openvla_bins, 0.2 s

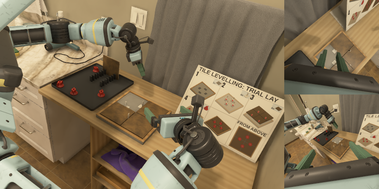R 72 51 678, -30 -32 90, 95 -3 31, 110. L 2 -113 1087, 31 76 57, 2 59 -81, 31. Base. Camera 752, 13 -80 -59

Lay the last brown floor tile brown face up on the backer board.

128 128 128 128 128 128 255 103 102 153 126 144 141 71 128 128 128
